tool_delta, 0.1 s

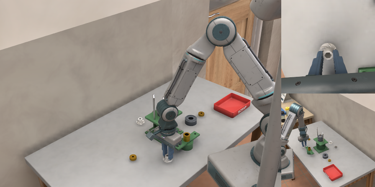R 62 909 1016, 0 100 0, -67 0 74, 21. Camera 1719, -3 51 86, 100 6 0

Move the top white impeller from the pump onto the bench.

R500501500500500500515
